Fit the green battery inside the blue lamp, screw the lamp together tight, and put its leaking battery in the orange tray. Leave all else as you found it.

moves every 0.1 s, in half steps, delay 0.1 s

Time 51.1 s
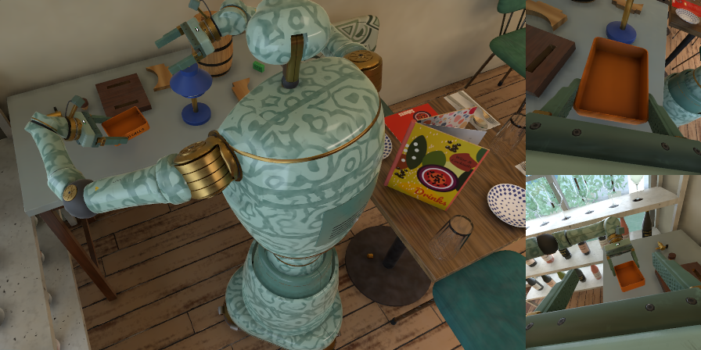C554 R433678477414531459457500590110e542687527 L393735462570553548557499418089e398702378

L526440502519510468500
L526438502521508468500
L524440503521508468500
L521440501520508466500
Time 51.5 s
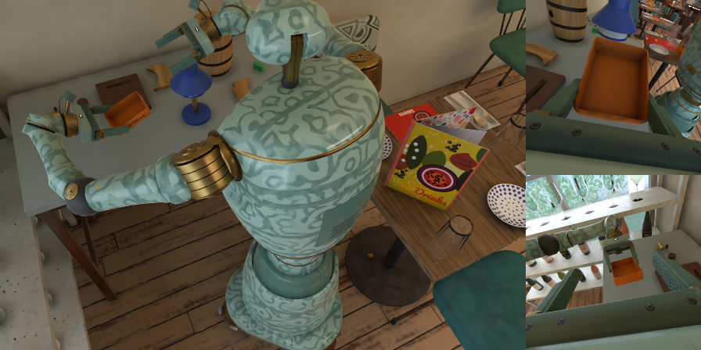C554 R433678477414531459457500590110e542687527 L398724463581532549552498415089e398703380

L521440501518508467500e511520515
L523440501519508468500
L523440501520508470500
L524440503515508476500
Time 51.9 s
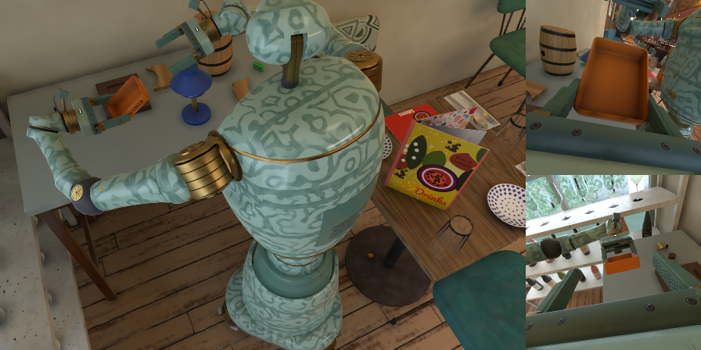C554 R433677477414531459457500590110e542687527 L403710464589502546546499411089e400706383

L527444506511506482500
L531450511
L532458513
L524468509
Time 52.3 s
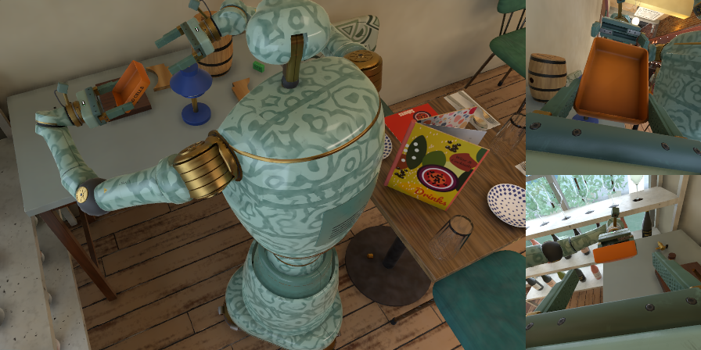C554 R433678477414531459457500590110e542687527 L407700465590487542543500409089e402709384

L516478505
hold
L503496501
hold
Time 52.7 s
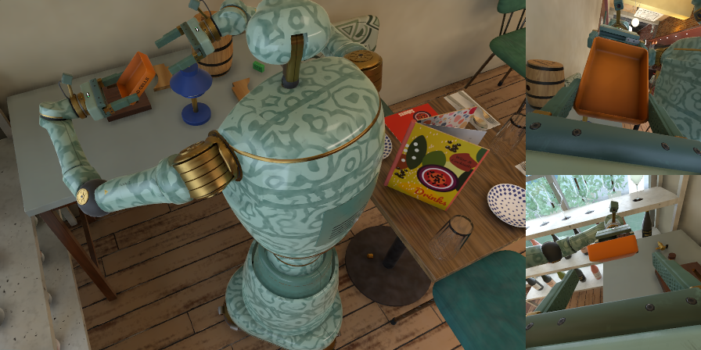C554 R433678477414531459457500590110e542687527 L412694467590487542543500409089e402709383

hold
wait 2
L501500497
L499502498
hold
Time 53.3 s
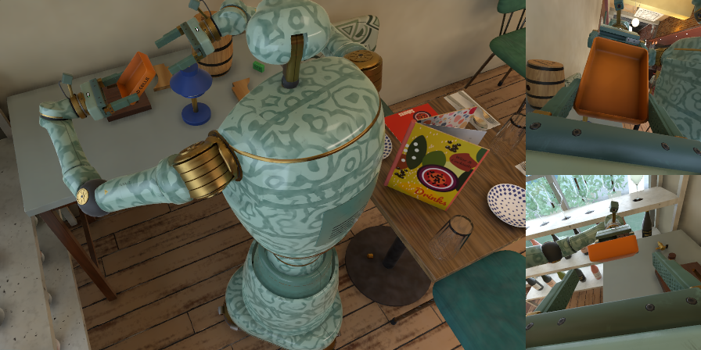C554 R433678477414531459457500590110e542687527 L412694467590487542543500410089e402709383

hold
L502498499
hold
R499500498502500499500
R492502496503500497500
R482504491504500492500
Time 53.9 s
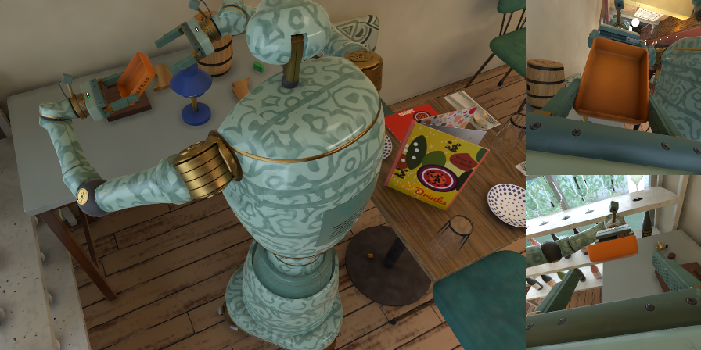C554 R433678477414531459457500590110e541687527 L412694467590487542543500410089e402709383

R472506486505500490500
R467506482506500487500
R464506480508502485500
R465508482508502485500
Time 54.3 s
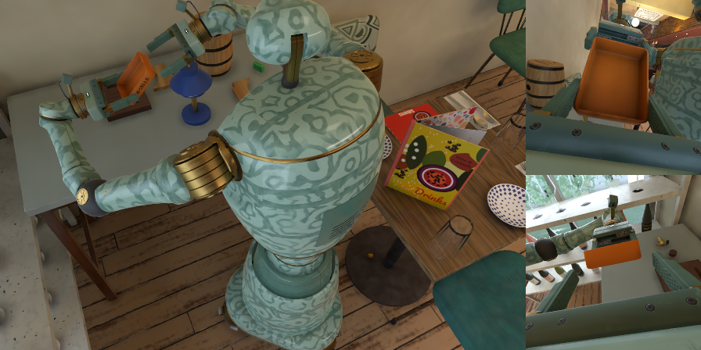C554 R428679475417538460457500590110e535683526 L412694467590487542543500410089e402709383

R467508483507500489500
R472508486506500492500
R479508488
R487506492
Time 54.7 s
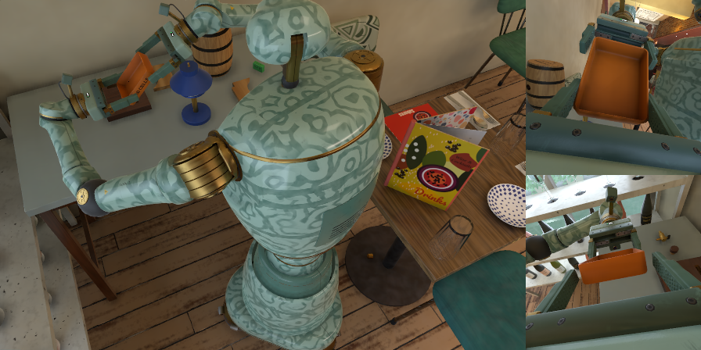C554 R420681471420548463457499590110e526678522 L412694467590487542543500410089e402709383

R492504496
R495502497
hold
hold
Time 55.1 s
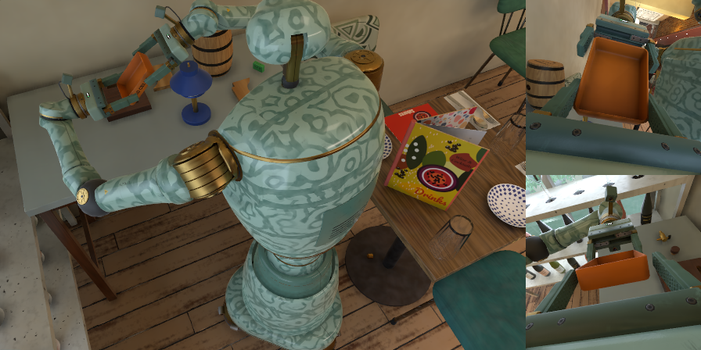C554 R418682470420548463457499590110e524678521 L412694467590487542543500410089e402709383

hold
R502498499500500500470
hold
R502498499
hold
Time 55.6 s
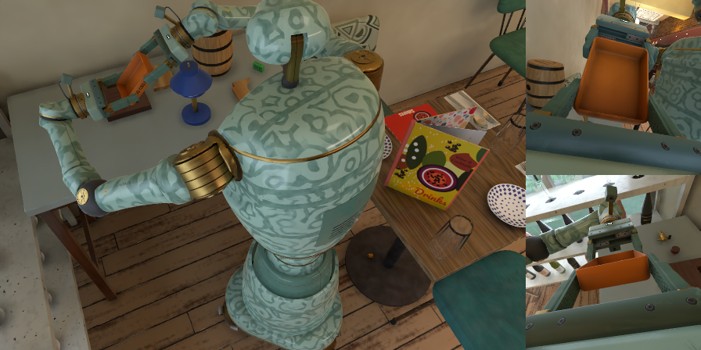C554 R418682470420548463457499590090e523678521 L412694467590487542543500410089e402709383

hold
hold
L502498499502500499521
hold
hold
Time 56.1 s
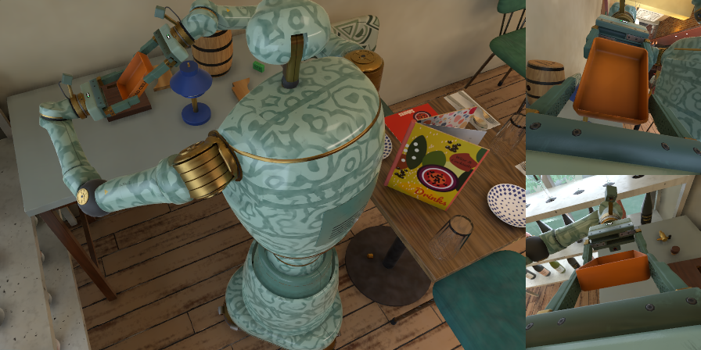C554 R418682470420548463457499590090e523678521 L412694467590486542543501410110e402710383

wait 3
L499500498
L495500497
L487502492
L474502485
